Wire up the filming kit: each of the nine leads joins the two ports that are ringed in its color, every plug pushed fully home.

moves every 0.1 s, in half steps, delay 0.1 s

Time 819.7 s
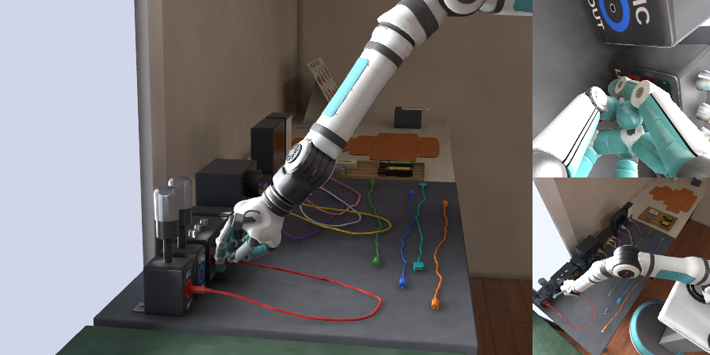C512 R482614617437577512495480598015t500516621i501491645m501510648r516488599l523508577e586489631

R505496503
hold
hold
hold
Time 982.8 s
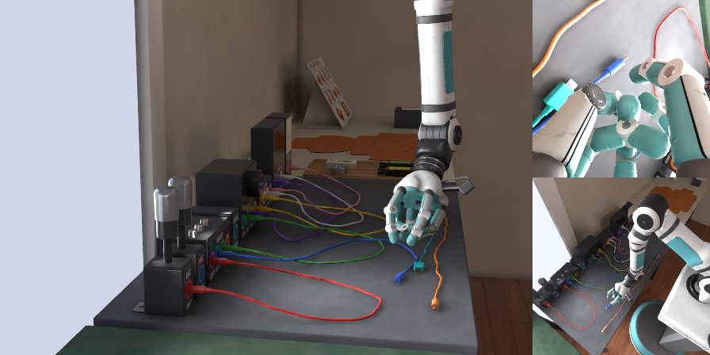C512 R568608628466572439406478526020t500511629i525492647m516522647r514491609l521508585e591461666

R491528483498496500500t500517471r499492485
R488538478500496500500
R489542476500496500500t500517475r498492485
R495538483498496500500t500517475
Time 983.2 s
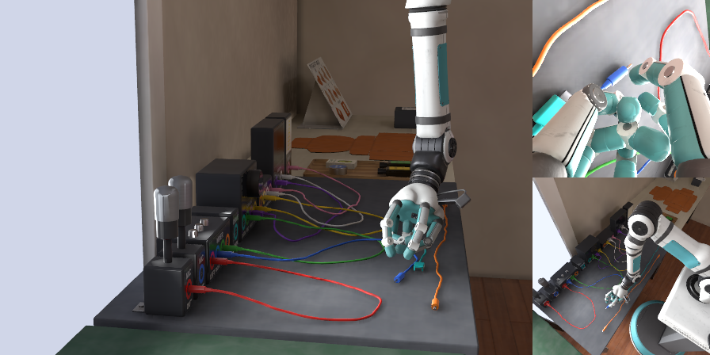C512 R566616623468572438405479524020t500511628i525492647m516522647r514490608l521508584e587469662

R499532492
R500528498
R500524500t500516473
R502514502t500516472
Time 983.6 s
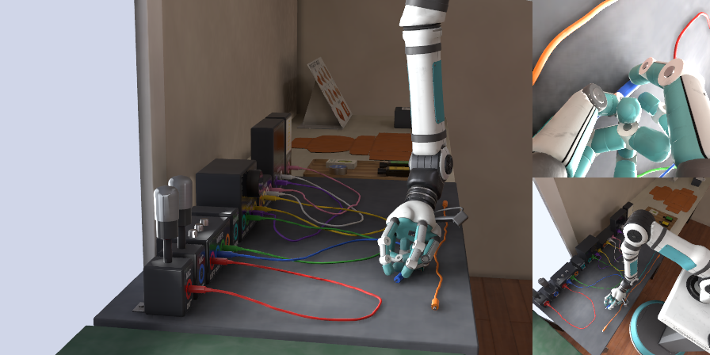C512 R565622622469571437405479523021t500512628i525492647m516522647r514491607l521508583e584476661

hold
Rt500516475
hold
hold
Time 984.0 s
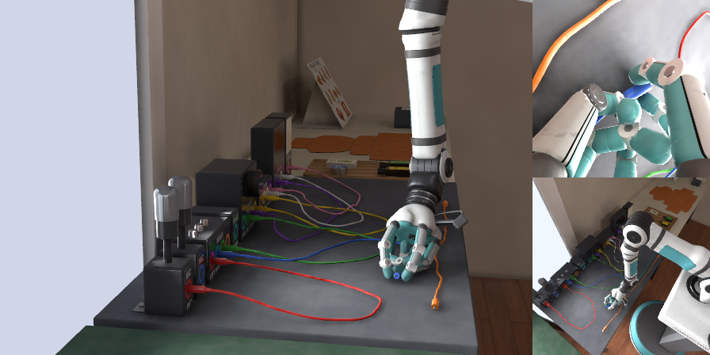C512 R565623622469571437405479523021t500512627i525492647m516522647r514490606l522508582e584476662

hold
Rt500516473i490503500m494491499
Rt500516473
hold
Rt500516475i491503498m494492498
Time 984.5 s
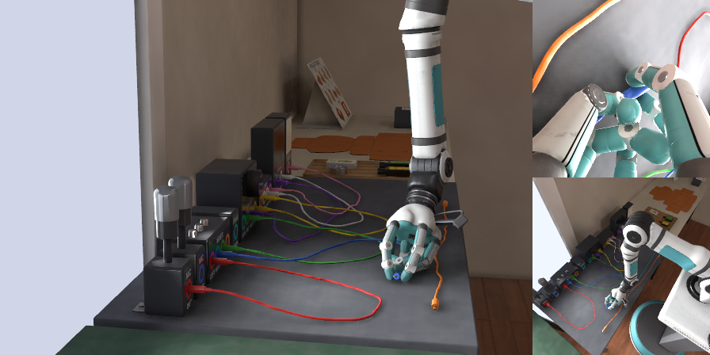C512 R565622622469571437405478523018t500512626i521493648m513517648r514490606l522508582e584476662

Ri487505496m492489497
R502502500502500500500t500516475i485506494m491488495
R502504500i483508492m490486493
Rt500516474i481509489m489484490
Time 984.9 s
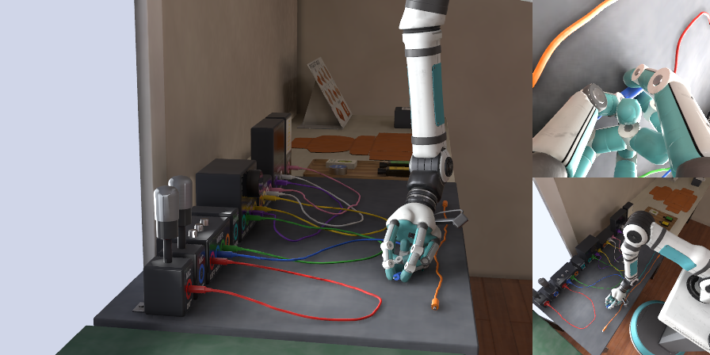C512 R565622622468571437405478523016t500512627i517493649m510516649r514490606l522508582e584476662

Rt500516473i482510489m491484490
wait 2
R505506503
R505502503
R505498503
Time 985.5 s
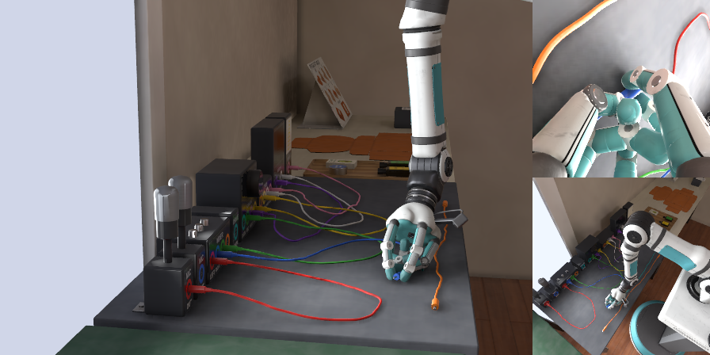C512 R565622621468571437405478523015t500512627i515493648m508515648r514490605l522508582e584475661

R505494503
R505490503
R504484501
R502486502
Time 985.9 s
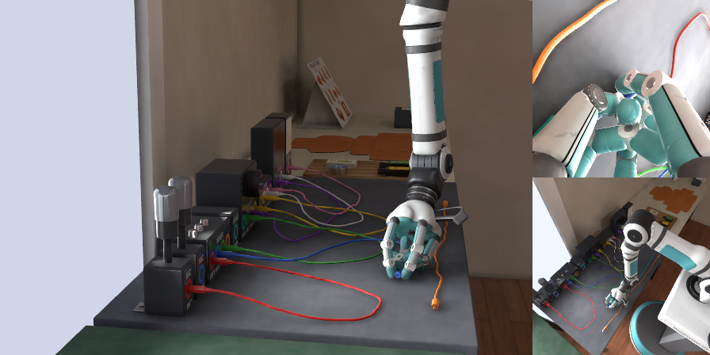C512 R565620622469571437405478523013t500512626i508492645m502514646r514490605l522508582e585473661

hold
hold
hold
R493492483500504500500
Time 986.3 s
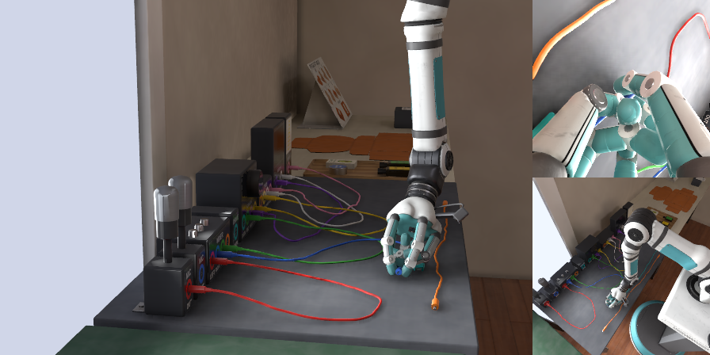C512 R565619622469572437405479523013t500513626i507492644m502514646r514490605l522508582e585472661

R485486464500508500500
R481482451500512500500
R477480445500516500500
R472478440500520500500
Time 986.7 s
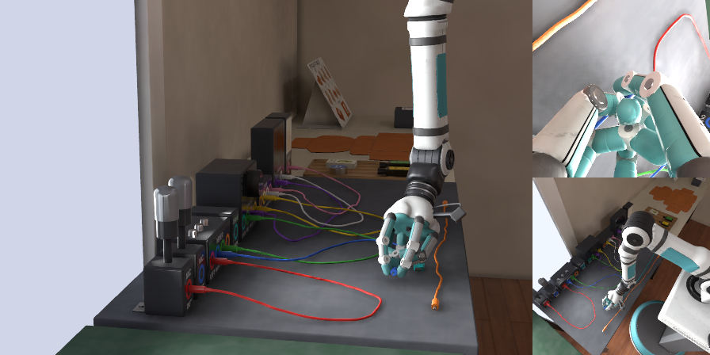C512 R561616612464572441407479531013t500512626i506492644m502514646r514490605l522508582e587469650

R469478441500524502500
R465482444500530502500
R462486448500534500500
R463488454500536500500
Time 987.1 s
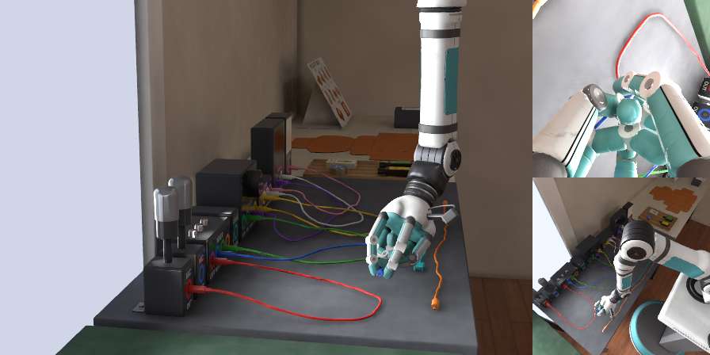C512 R552613599452572450416479550014t500513626i506492644m502514646r514490605l522508581e592466634

R464490462502538500500
R463492468502538500500
R462492471500538500500
R459494475500538500500
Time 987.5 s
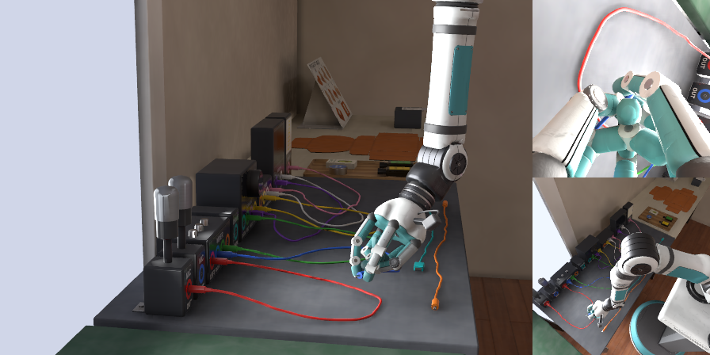C512 R544611593442573463430479569014t500513626i506492643m502514646r514490605l522508581e596465625

R456496480502538498500
R450496485502538498500
R445494490502538498500
R440496497501538496500
